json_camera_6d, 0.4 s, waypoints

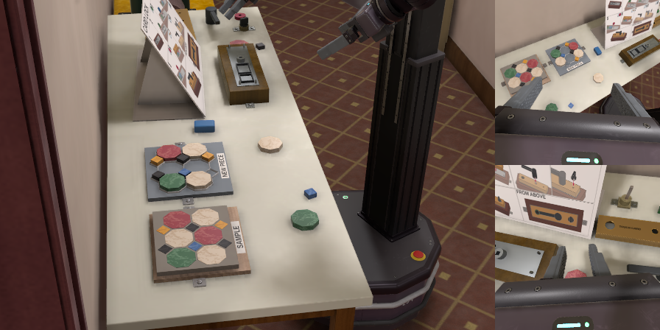R -65 -466 2334, -66 74 13, -43 -52 74, 35. L 177 -251 1539, -66 37 66, 44 -52 73, 110. Base. Camera 1920, 0 -82 -57
{"right": {"position": [-0.065, -0.466, 2.334], "rotation": [-0.612, -0.435, -0.660, -0.429, -0.518, 0.740], "gripper": 0.035}, "left": {"position": [0.177, -0.251, 1.539], "rotation": [-0.610, -0.771, -0.183, 0.439, -0.521, 0.732], "gripper": 0.110}, "base": [0.000, 0.000, 0.000]}

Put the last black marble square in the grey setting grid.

{"right": {"position": [0.037, -0.424, 2.368], "rotation": [-0.612, -0.431, -0.663, -0.436, -0.516, 0.737], "gripper": 0.035}, "left": {"position": [0.177, -0.251, 1.539], "rotation": [-0.611, -0.771, -0.183, 0.439, -0.522, 0.731], "gripper": 0.110}, "base": [0.000, 0.000, 0.000]}
